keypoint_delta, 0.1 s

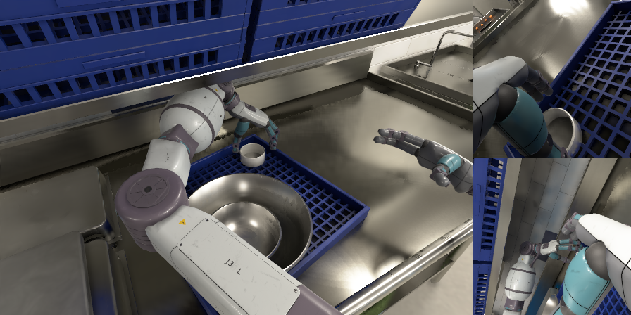R 370 405 503, -96 -23 -15, -17 9 98, 119, tips 21 -44 130, 29 160 131, 6 161 131. L 36 544 748, -1 100 0, -99 -1 -13, 106, tips 21 5 153, 30 -121 155, 6 -121 155. Camera 630, -3 62 78, 100 5 0

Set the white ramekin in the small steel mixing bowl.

R500500500t501499499m500500500 L495508509504500500495500499t500500500i500500500m500501500
